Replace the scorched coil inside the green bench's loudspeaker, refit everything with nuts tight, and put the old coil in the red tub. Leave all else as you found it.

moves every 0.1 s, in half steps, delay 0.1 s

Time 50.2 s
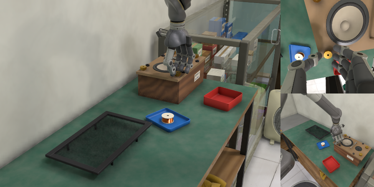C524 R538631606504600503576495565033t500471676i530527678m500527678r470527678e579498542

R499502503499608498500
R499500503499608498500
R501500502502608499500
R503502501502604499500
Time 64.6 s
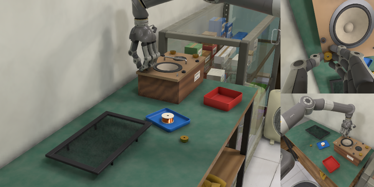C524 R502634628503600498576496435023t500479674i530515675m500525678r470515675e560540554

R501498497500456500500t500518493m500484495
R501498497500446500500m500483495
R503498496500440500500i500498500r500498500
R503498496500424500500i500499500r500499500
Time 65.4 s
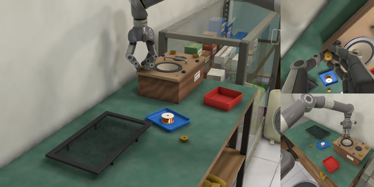C524 R502634627504600501594496533023t500479675i530510674m500525678r470510674e562534557

R504500500498392501500r500501501
R504500500498394501500t500512496i500502501m500485496r500501501
R505500502500394500500t500510496m500487496r500502500
R504500503501392502500t500509497i500503501m500488497r500503501
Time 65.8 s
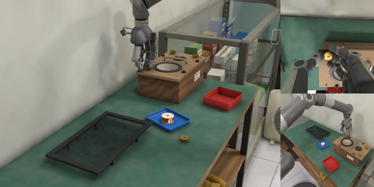C524 R502634626502600503542497591023t500479675i530512675m500525679r470512675e565528559

R504500503500392500500t500508497i500503501m500489497r500503501
R504500503500392500500t500507498m500488497
R502500504500392500500
R502500504500394500500t500508497
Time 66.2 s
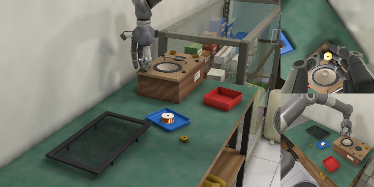C524 R503634626499600504462496593023t500478676i530515676m500525679r470514676e570523564

R502500504500394500500
R500500504498394501500
R499502503497394499500
R499502503500394500500
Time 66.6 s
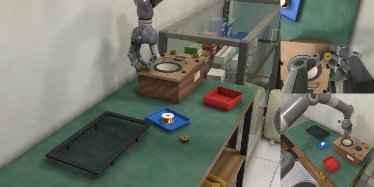C524 R503634627497600501407496537023t500478676i530515676m500524679r470514676e575520571

R499500503500394500500
R499500503500396500500
R498502501500398500500t500510497i500499500m500488497r500499500
R498502501500400500500
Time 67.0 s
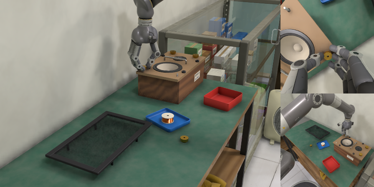C524 R503633627497600499409496459023t500478676i530515676m500525679r470514676e579521578

R498502501500402500500
R497500499500434500500
R497502499500474500500t500508497i500501500m500489497r500501500
R499502498t500507498m500490497
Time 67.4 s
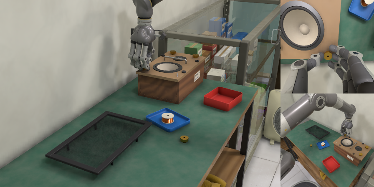C524 R503633628498600497446496416023t500478676i530514676m500525679r470514676e581523582

Rt500506498i500502500r500502500
Rt500505498m500492497
Rt500502499i500500501m500497499r500500501
Rt500500499i500499500m500501500r500499500
Rt500499500i500501500m500502500r500501500
Rt500497500i500503499m500503500r500503499
Rt500496500i500505500m500504500r500505500
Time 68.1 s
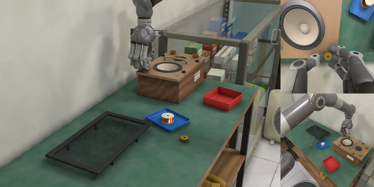C524 R503634628498600497447496415026t500476676i530515677m500526679r470515677e581523582

Rt500494500i500509501r500509501
Rt500494500i500508501m500500499r500508501
Rt500494500i500507501r500507501
Ri500504501r500504501
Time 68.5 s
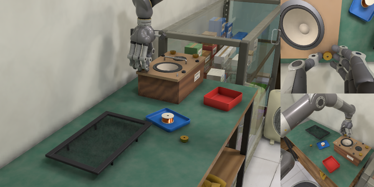C524 R503634627498600497447496415034t500472676i530523677m500529679r470523677e581523582

Rm500499500
R500498500
R500496500r500501500
R500492500500512500500t500501500
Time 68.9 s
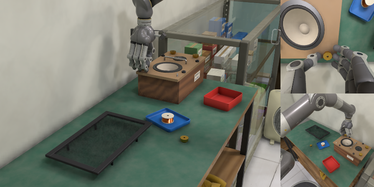C524 R503634627498600497447497415036t500468676i530526678m500528678r470526678e581523582

R500488500500530500500t500502500
R502490499500556500500t500503500
R502494499500584500500
R502498499500598500500
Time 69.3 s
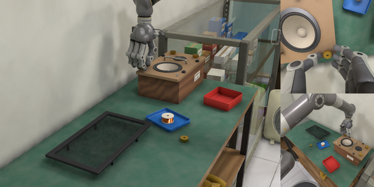C524 R503632627497600498428496430035t500469675i530527678m500527678r470527678e581521581

R499500498500600500500
R501500497500600500500
R501500497500600500500
R499500498500600500500
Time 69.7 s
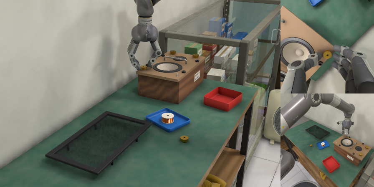C524 R503632627496600500400496498033t500471675i530527678m500527678r470527678e578519575

R499500498500600500500
R499500498500600500500
R499498498500600500500
R499498498500600500500
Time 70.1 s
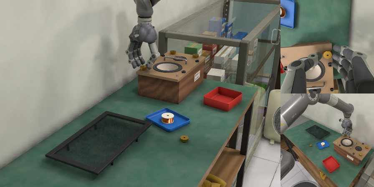C524 R503632627497600502427497568033t500471675i530527678m500527678r470527678e574520569

R497500499500600500500
R497502499500600500500
R498502501502600499500
R500500500502598499500
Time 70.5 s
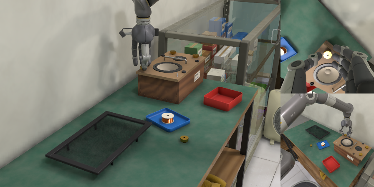C524 R503631627500600503495497600033t500471675i530527678m500527678r470527678e569523563

R498500501500600500500
R498500501500600500500
R499500503500600500500
R498500501500600500500
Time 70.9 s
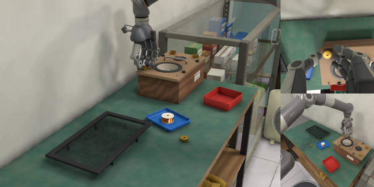C524 R502632627503600502566496575033t500471675i530527678m500527678r470527678e565528559

R501500502500600500500e484528483
R501500502500598500500
R498500501500598500500
R501500502502600499500
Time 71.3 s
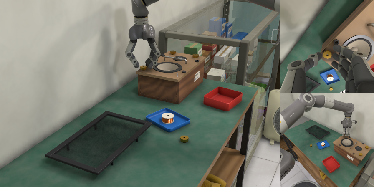C524 R502631627503600500600497509033t500471675i530527678m500527678r470527678e562533556

R502500504502598499500
R501508502500578500500
R500514500500552500500
R501512502500526500500
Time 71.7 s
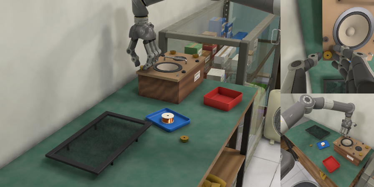C524 R502632627503600498582497443033t500471675i530527678m500527678r470527678e560538554

R500504500
hold
R502500499500500500500
hold
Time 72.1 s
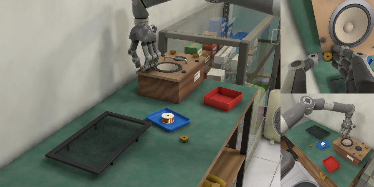C524 R502634627503600498575496434033t500471675i530527678m500527678r470527678e560539554

Rt500502500i500498500m500497500r500498500
Rt500509500i500495500m500495500r500496500
Rm500495500r500496500
Rt500504500i500495500m500495500r500496500
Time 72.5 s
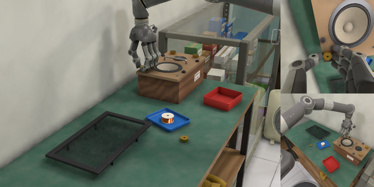C524 R502634627503600498575496434027t500475676i530524678m500525678r470525678e560539554

Rt500499500i500495500m500500499r500496500
Rm500500499r500496500
Ri500497500r500496500
Rt500504499i500500499m500497500r500500499
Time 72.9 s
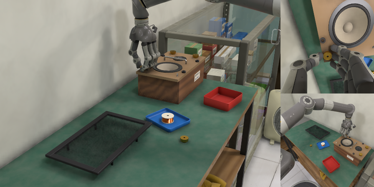C524 R502634627503600498575496434027t500475676i530519678m500525678r470520678e560539554

Rt500508498i500498499m500494499r500499499
Rt500512496i500497498m500493498r500498498
R500498500500496500500i500497499m500493498r500497499
R500498500500464500500
R501498497500422500500t500509497m500492498
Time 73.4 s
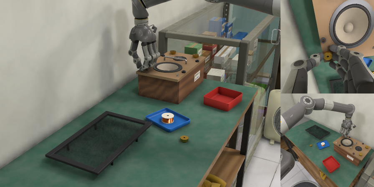C524 R502634627503600498578496437023t500478675i530516676m500524678r470517676e560539554

R501498497500398500500i500499500
R501498497500394500500
R502498499500394500500
R502498499500394500500m500491498
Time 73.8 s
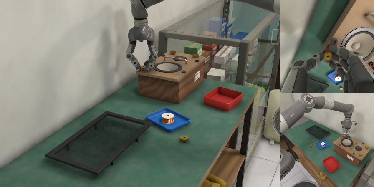C524 R502634627504600500600496507023t500478675i530515676m500524678r470517676e562535556

R502498499500392500500
R504498498500394500500
R504498500500394500500
R503498501500394500500
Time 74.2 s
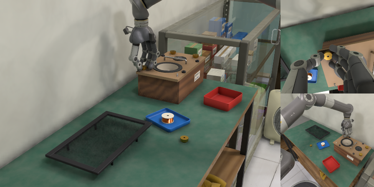C524 R502634627503600503563496578023t500478675i530515676m500524679r470517676e564529558

R503500501498394501500
R503500501498394501500
R503498501500394500500
R504498503500394500500
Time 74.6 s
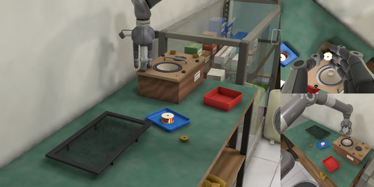C524 R503634626500600504487496599023t500478675i530515676m500524679r470517676e569524563

R502500504500394500500
R501500502500394500500
R501498502500394500500
R499500503497394499500
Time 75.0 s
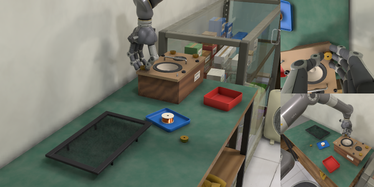C524 R503633627497600503419496559023t500478675i530515676m500524679r470517676e573520569

R499500503497396499500
R499500503500398500500
R499498503500398500500
R498500501500398500500
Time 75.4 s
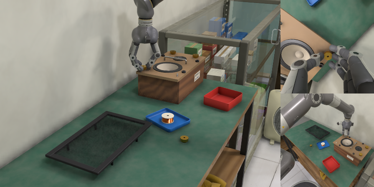C524 R503633627496600500401496484023t500478675i530515676m500524679r470517676e578520576

R498500501500400500500
R498500501500400500500
R497500499499398498500
R497500499499398498500i500499500m500490497r500499500
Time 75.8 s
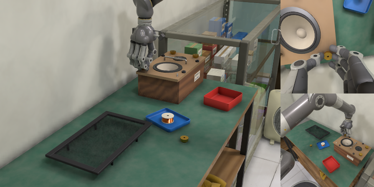C524 R503633628497600498441496420023t500478675i530515676m500524679r470517676e581522582

R497500499500418500500
R499500498500460500500
R499500498500490500500
hold
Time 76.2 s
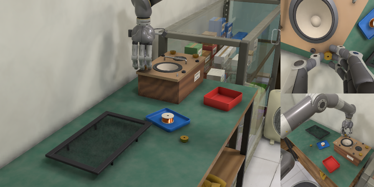C524 R503633628499600496484496401023t500478675i530514676m500524679r470516676e582525585

R499500498500500500500
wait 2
R499498498t500505499m500494498
R499496498500502500500t500501500m500499500
R502492499500516500500t500499500i500502500m500501500r500502500
R502488499500534500500t500498499i500503500m500503500r500503500
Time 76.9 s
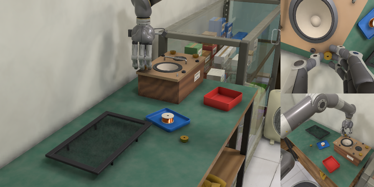C524 R503633628499600496482496402024t500477676i530514676m500525679r470516676e582525585

R502490499500562500500t500497499i500505500m500504499r500505500
R502496499500586500500t500495500i500509501m500504500r500506501
R502500499500598500500i500509501m500501499r500507501
R502500499500602500500m500499500r500506502
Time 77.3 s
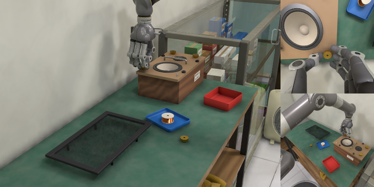C524 R503632627498600497435496424032t500474675i530520677m500529678r470521676e581523582

R502500499500604500500t500498500i500505501
R502500499500604500500r500503501
R501500497500604500500
R501498497500604500500
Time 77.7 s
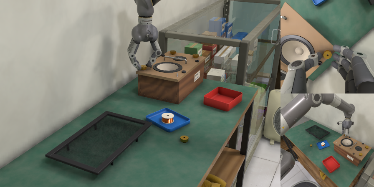C524 R503632627496600500400496493033t500471676i530526678m500527678r470526678e579520577

R499498498500604500500
R499500498500604500500
R499502498499606498500e473510462
R499500498500606500500
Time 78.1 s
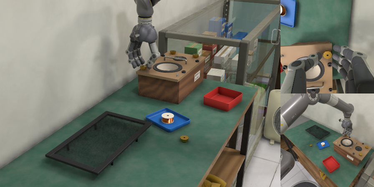C524 R503632627497600502425496566033t500471676i530527678m500527678r470527678e575519570

R496500497502608499500
R499500498500608500500
R497500499500608500500
R498500501500608500500
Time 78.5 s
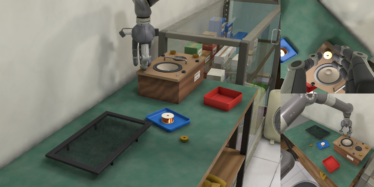C524 R503631627500600503498497600033t500471676i530527678m500527678r470527678e569522563

R498500501500608500500
R498500501500610500500
R498502501500610500500
R499500503502608499500
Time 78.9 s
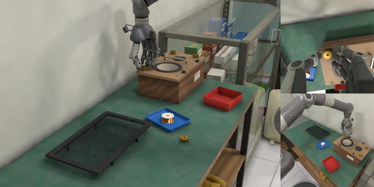C524 R502631627502600502573497568033t500471676i530527678m500527678r470527678e565528559

R501500502500608500500
R501500502500608500500
R499500503500608500500
R498500501500610500500
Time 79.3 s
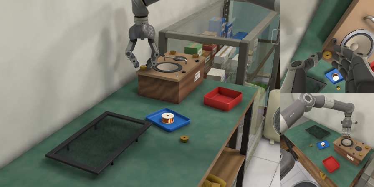C524 R502631627503600500600497492033t500471676i530527678m500527678r470527678e562533556

R501502502500596500500
R503512501500566500500
R501514502500536500500
R501508502500514500500
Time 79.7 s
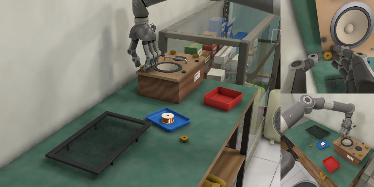C524 R502633627503600498577497436033t500471676i530527678m500527678r470527678e560538554

hold
hold
hold
Rt500504500i500496500m500495500r500495500
hold
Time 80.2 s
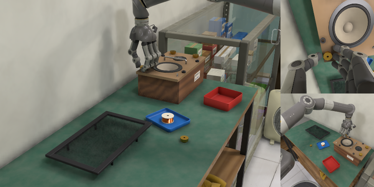C524 R502633628502600497575497434033t500471676i530527678m500527678r470527678e560539555

Rt500504500i500496500m500495500r500495500
Rt500504500i500496500m500500499r500495500
Rt500504500i500496500r500495500
Rt500499500i500496500
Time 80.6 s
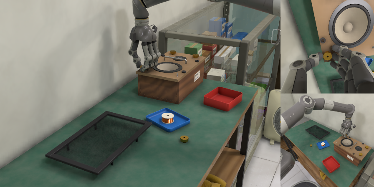C524 R502633627502600497575497434027t500475676i530522678m500525679r470521678e560538554

Rt500501500i500501500m500497500r500500499
Rt500505498i500499499m500494499r500499499
Rt500509497i500498499m500493499r500497499
Rt500510497i500496499m500493498
R499500498500480500500m500493498r500497499
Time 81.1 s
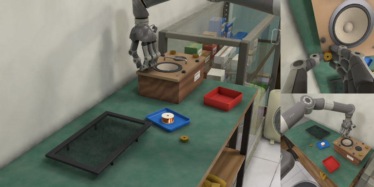C524 R502634628502600498575497434025t500477675i530519677m500525678r470518677e560539555

R501500497500438500500t500509497m500492498r500498499
R501500497500404500500m500491498
R501500497500394500500i500499500
R501498497500394500500r500499500
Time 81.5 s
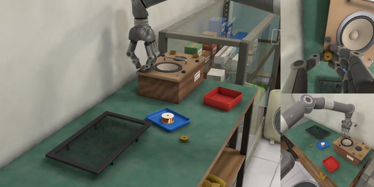C524 R502634627503600499595497469024t500478675i530517677m500525678r470515676e561536556

R501500497500394500500
R504500498500394500500t500509497
R504500498500394500500
R504500498500394500500
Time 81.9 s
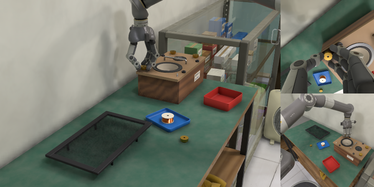C524 R502634627503600502588497548024t500478675i530516677m500525678r470514676e564531558

R504500500500394500500
R503500501500394500500r500499500
R503500501500392500500i500499500
R504500503500392500500m500490497
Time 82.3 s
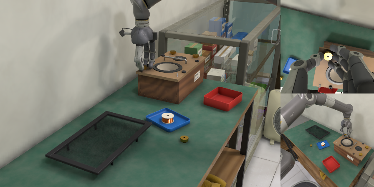C524 R502633626501600504526496597024t500478675i530516677m500525679r470514676e567525561

R504500503500394500500
R502500504500394500500
R502500504499394498500
R502500504499394498500
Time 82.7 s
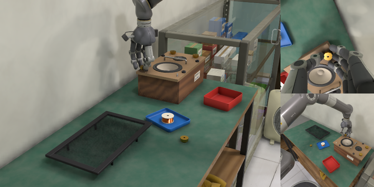C524 R503633626498600504447496585024t500478675i530515677m500525678r470513676e572521567

R500500504498396501500
R500500504498396501500
R499500503500396500500
R499500503500398500500
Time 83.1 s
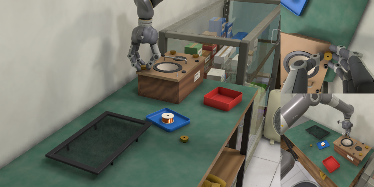C524 R503633627496600501402496520024t500478675i530515677m500525678r470513676e577520574

R497500504500400500500
R496500502500400500500
R498500501499398498500
R496500502499398498500
